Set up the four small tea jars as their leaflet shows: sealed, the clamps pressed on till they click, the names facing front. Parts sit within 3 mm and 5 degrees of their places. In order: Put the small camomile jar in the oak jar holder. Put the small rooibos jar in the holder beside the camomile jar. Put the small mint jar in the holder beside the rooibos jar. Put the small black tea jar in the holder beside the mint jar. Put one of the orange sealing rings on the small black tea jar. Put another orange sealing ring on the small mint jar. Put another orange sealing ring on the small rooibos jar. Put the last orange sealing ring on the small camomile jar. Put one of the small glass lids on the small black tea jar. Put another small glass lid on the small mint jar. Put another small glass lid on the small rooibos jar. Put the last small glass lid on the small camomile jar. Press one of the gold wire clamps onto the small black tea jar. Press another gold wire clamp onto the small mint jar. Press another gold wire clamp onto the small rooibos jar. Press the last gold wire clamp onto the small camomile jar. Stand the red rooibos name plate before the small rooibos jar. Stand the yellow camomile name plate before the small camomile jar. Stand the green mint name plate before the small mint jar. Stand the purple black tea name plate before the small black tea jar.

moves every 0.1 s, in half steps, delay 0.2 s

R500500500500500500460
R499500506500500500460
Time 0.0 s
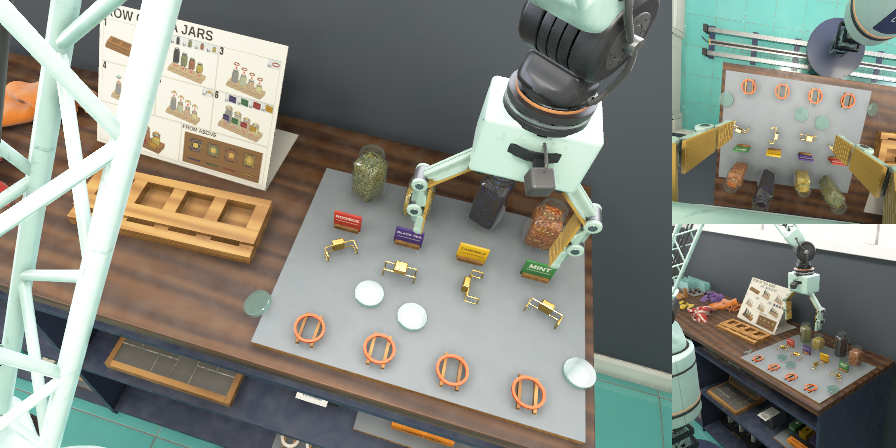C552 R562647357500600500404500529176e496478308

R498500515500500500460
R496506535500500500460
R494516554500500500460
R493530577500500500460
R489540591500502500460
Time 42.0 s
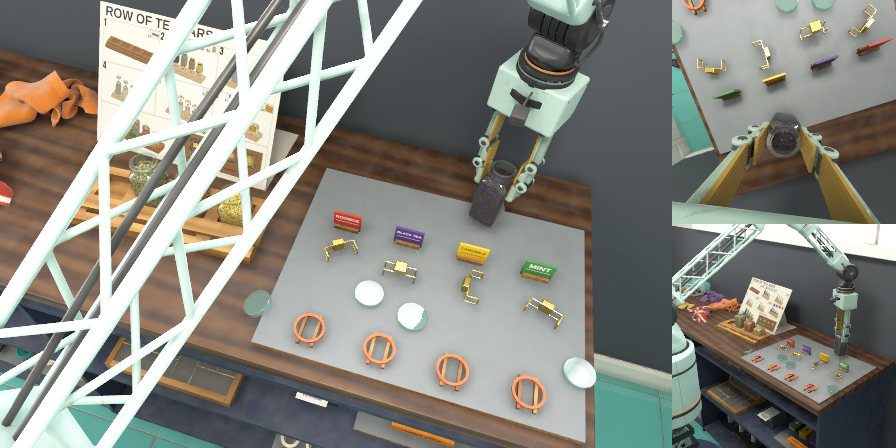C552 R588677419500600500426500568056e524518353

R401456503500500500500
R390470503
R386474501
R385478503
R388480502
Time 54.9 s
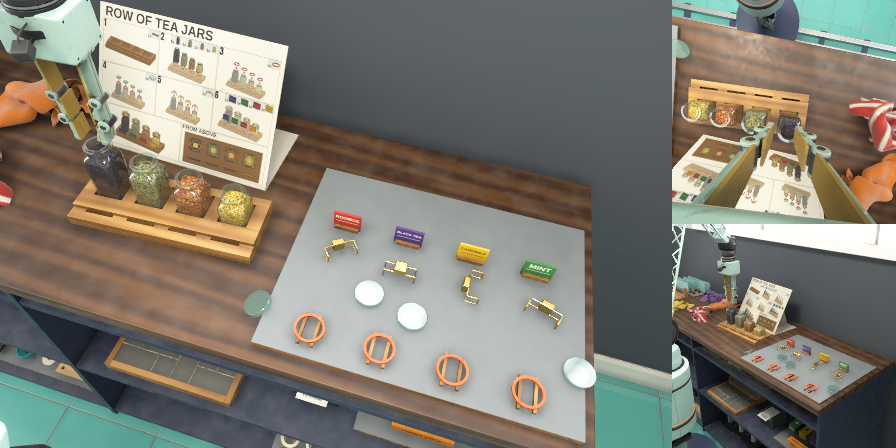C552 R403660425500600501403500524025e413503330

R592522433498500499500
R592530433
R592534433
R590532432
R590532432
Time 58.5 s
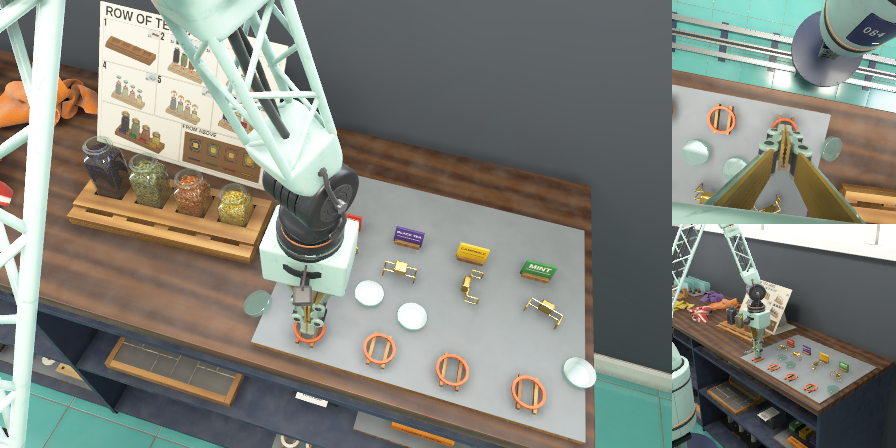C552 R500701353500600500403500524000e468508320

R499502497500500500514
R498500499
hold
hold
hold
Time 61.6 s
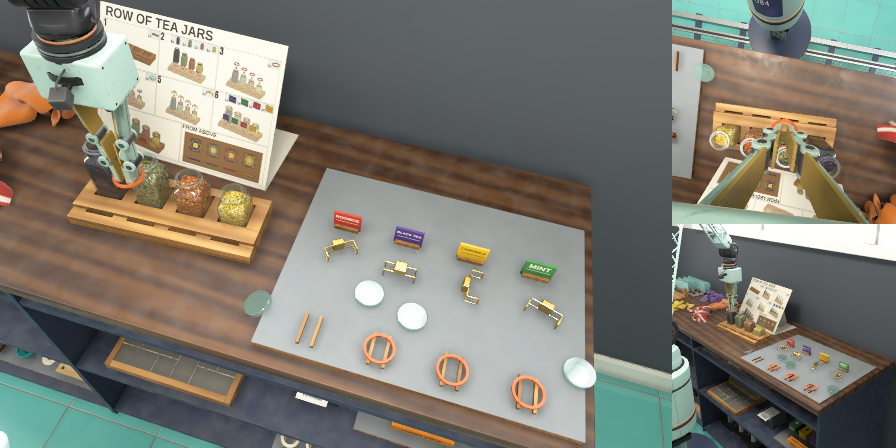C552 R415665411502600499403502524013e415501326

R436482571
R452498555
R468512539
R486522520
R496522507
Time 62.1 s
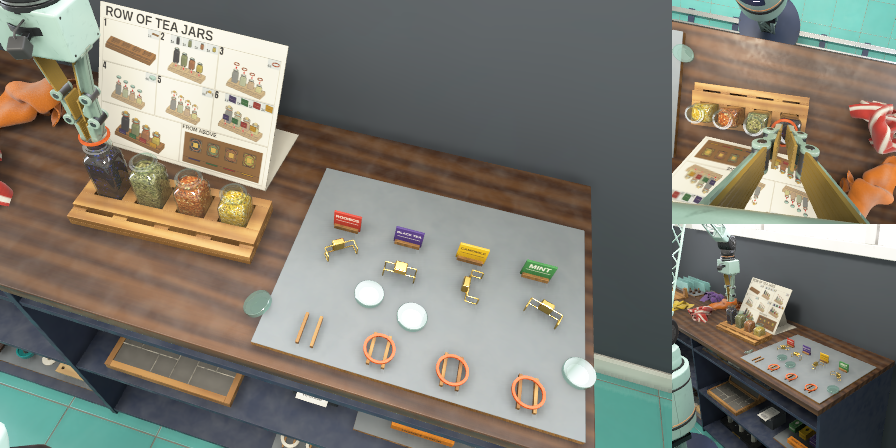C552 R399661428501600498403501524013e410506336

R502514501
hold
R500500500
hold
hold
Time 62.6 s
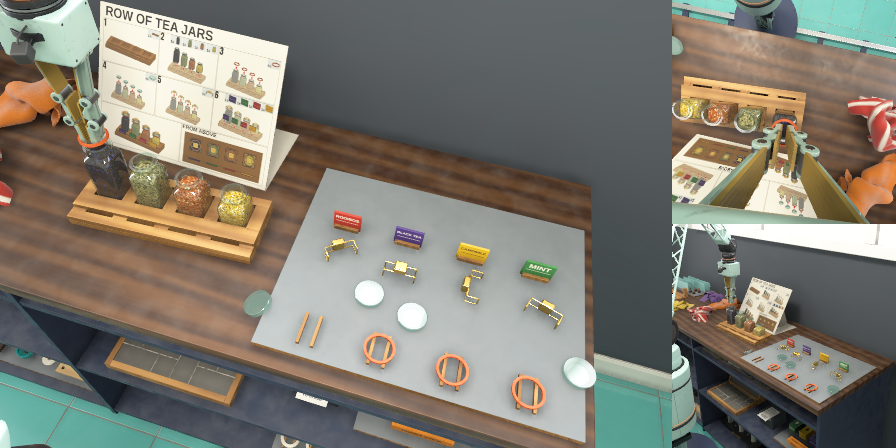C552 R398664430500600499403500524013e410507338

hold
R500508500
R502518501
R502520501
R500514500
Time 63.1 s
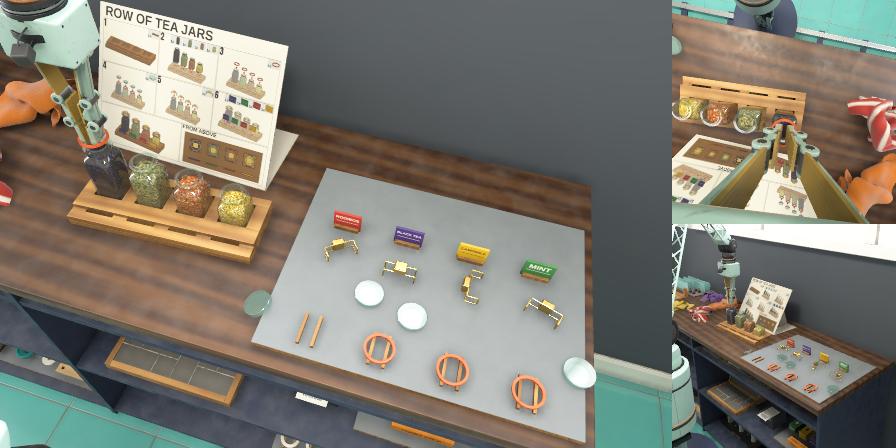C552 R398666430500600500403500524013e410507339

R498506499
hold
hold
R500500500501500498493
R500500500501500498493
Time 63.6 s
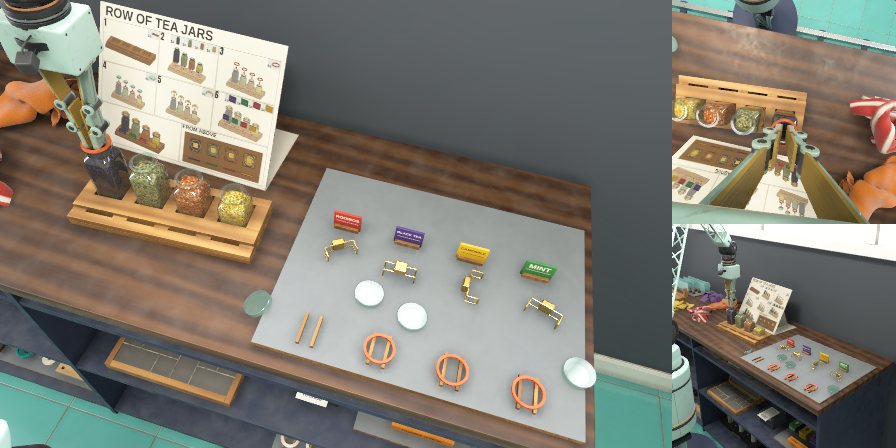C552 R398668430500600500403500524013e409508340

R500500500500500500493
hold
R500500500500500500495
R500500500500500500500
hold
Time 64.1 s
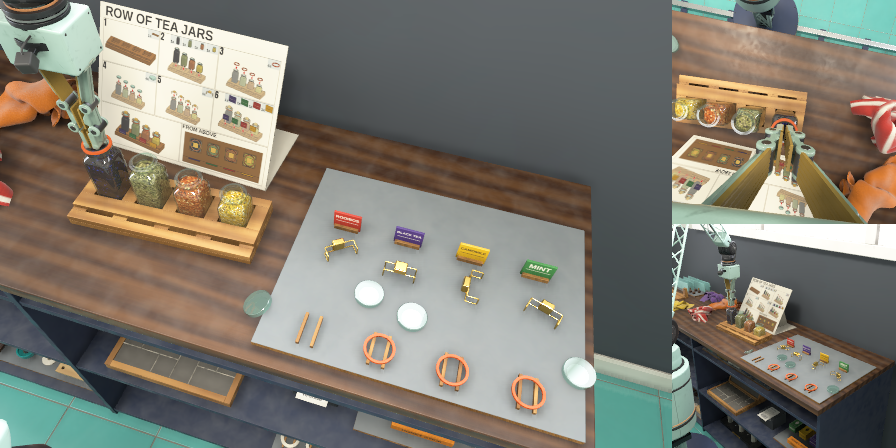C552 R398668430500600500403500524004e409508340

R502498501
R500496500500500500522
R500496500
hold
hold
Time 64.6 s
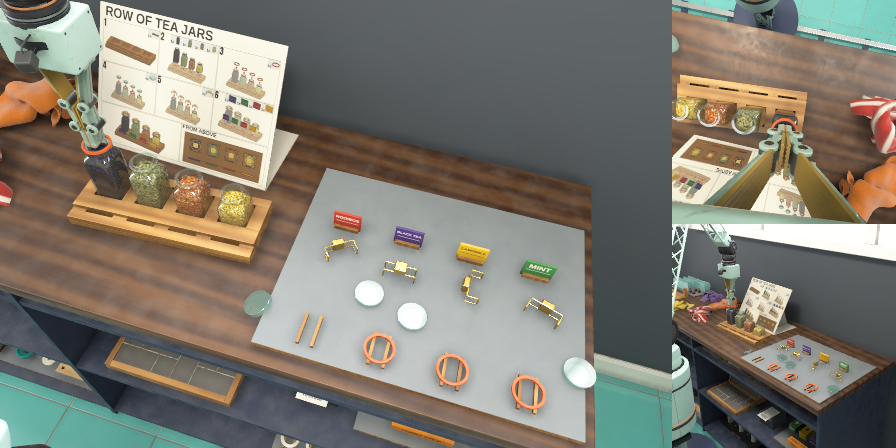C552 R398668430500600500403500524000e409507340

hold
hold
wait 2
R500490500
R502478497
R516468488
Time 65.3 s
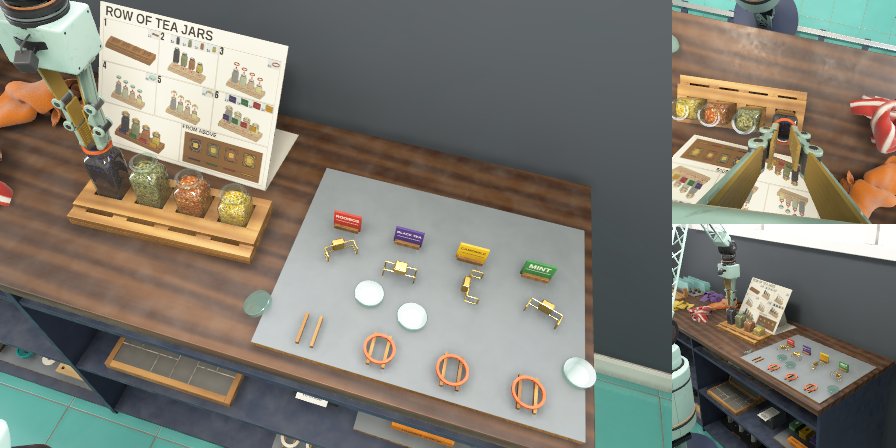C552 R398666430500600500403500524022e409507339

R533468480500500500478
R558480464
R577494450
R591510442
R592518440
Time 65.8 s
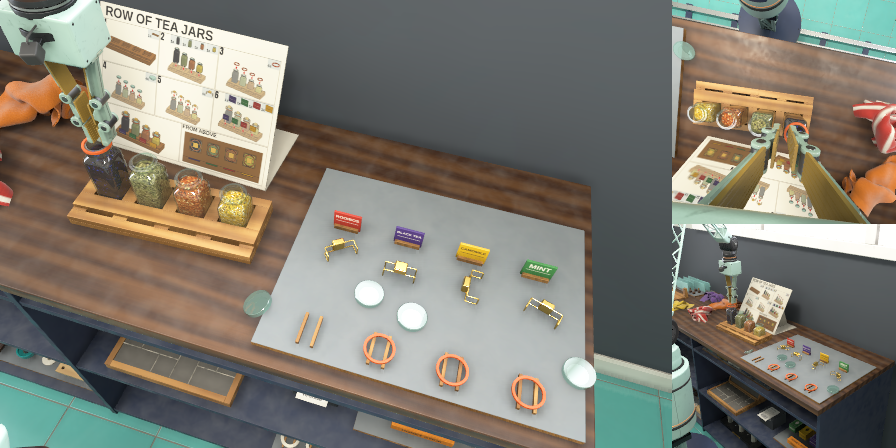C552 R409661423500600500403500524002e415503330

R592522440
R594522441
R595522439
R593524438
R593522438
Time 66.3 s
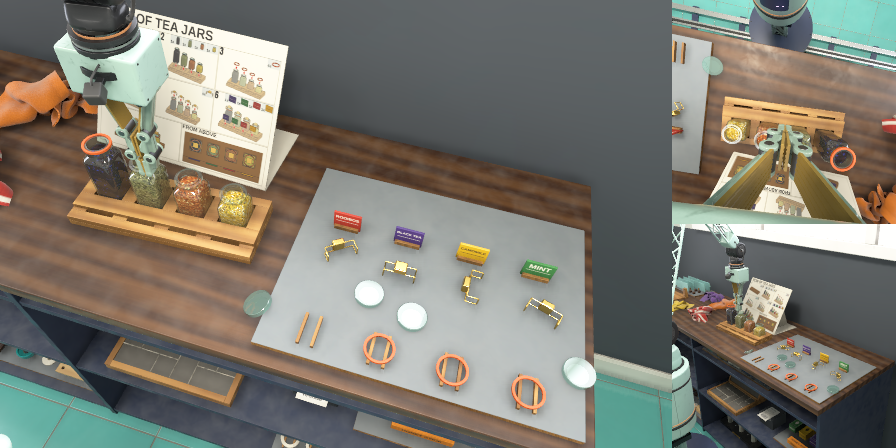C552 R433666407498600501403498524000e424500322

R593522438
R594522441
R595524439
R594524441
R593524438
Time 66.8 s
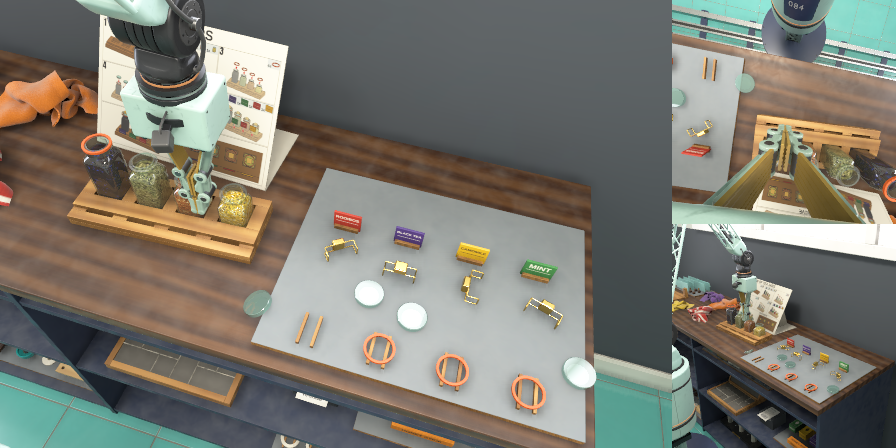C552 R457672391498600501403498524000e434499316

R592524440
R595522439
R597522440
R595522439
R593524438
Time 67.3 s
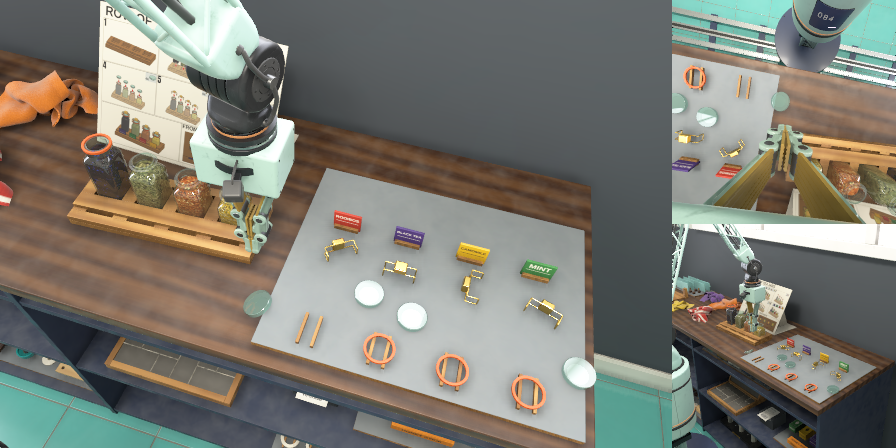C552 R481678376498600501403497524000e445500314

R595524439
R595524439
R595524439
R595522439
R594524441
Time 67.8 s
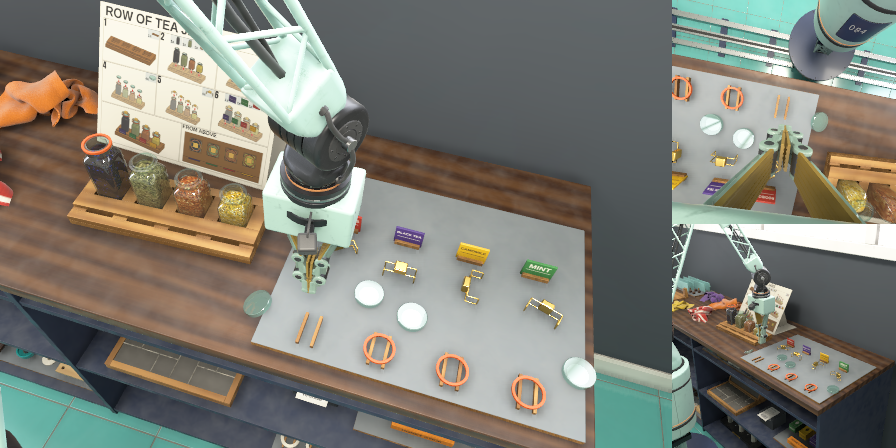C552 R506684360498600502403497524000e459502311

R591524442
R587522446
R571522458
R549524471
R525524484
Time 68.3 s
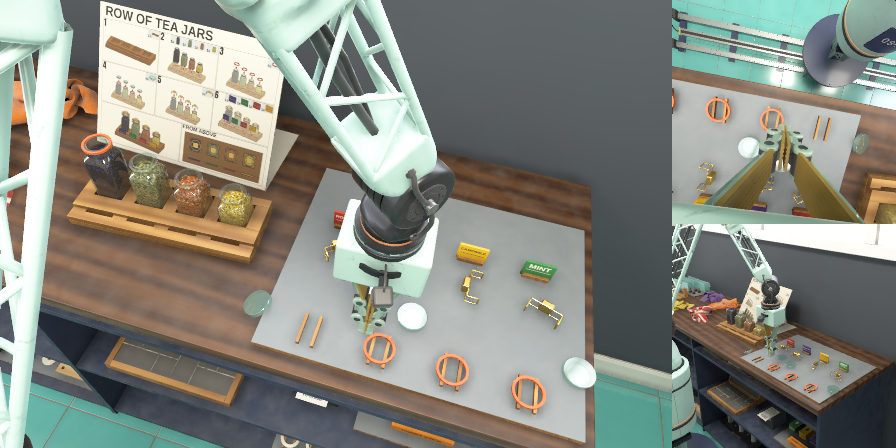C552 R527690346498600502403498524000e475507308

R510522494
R502514501
hold
hold
R500500500
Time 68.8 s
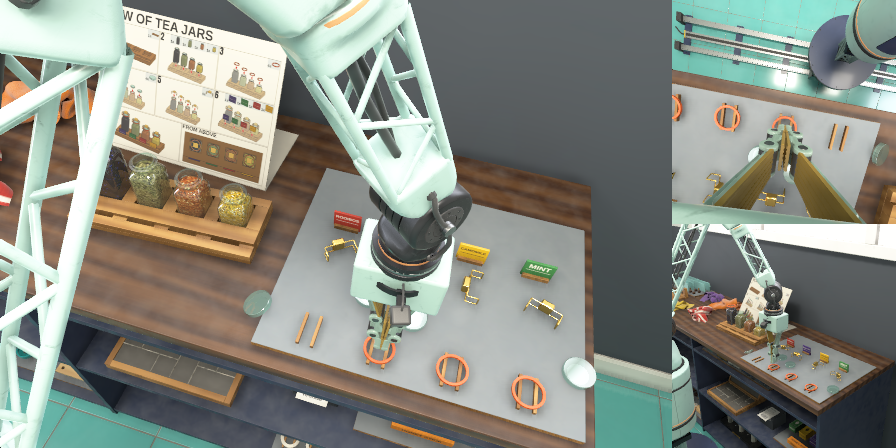C552 R531694344500600500403500524000e479509310

hold
hold
R500508500
R500516500
R500528500
R498532499
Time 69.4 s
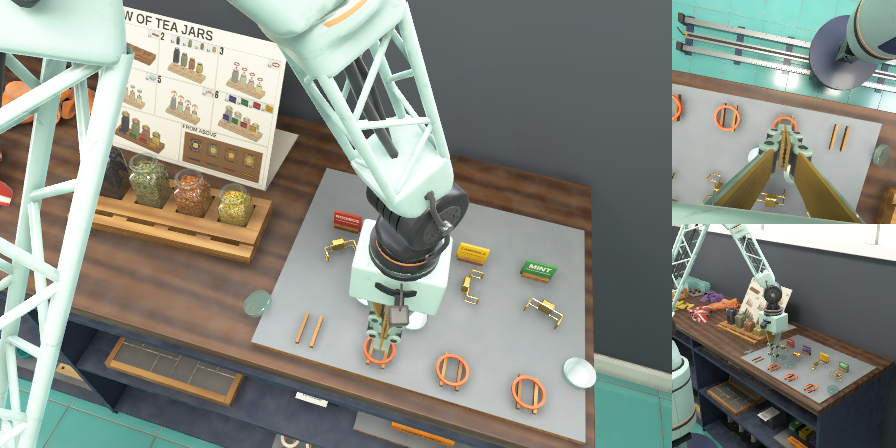C552 R531696344500600500403500524000e480509311

R498528499
R500518500
R500508500
R500502500500500500514
hold
